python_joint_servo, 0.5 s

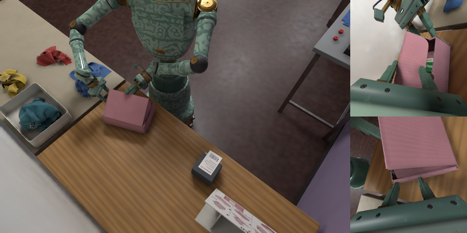R joints 63 46 -74 81 117 -76 -42, 506 -211 91, 1 48 -88, 100 -1 0, 49. L joints 81 11 -121 104 5 -73 56, 481 -81 151, 77 -53 -34, -40 0 -92, 56. Torso joints 376. Base. Camera 1210 416 1334, -48 -15 -86, -29 96 0
right.servo_j([1.104, 0.802, -1.293, 1.419, 2.039, -1.323, -0.736])
right.gripper.move(0.049)
left.servo_j([1.419, 0.198, -2.116, 1.819, 0.087, -1.279, 0.970])
left.gripper.move(0.056)
torso.move(0.376)
base.move(0.000, 0.000, 0.000)

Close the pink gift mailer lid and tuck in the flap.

right.servo_j([1.097, 0.792, -1.301, 1.409, 2.015, -1.314, -0.734])
left.servo_j([1.359, 0.185, -2.132, 1.764, 0.023, -1.274, 0.985])
left.gripper.move(0.041)
base.move(0.000, 0.000, 0.001)
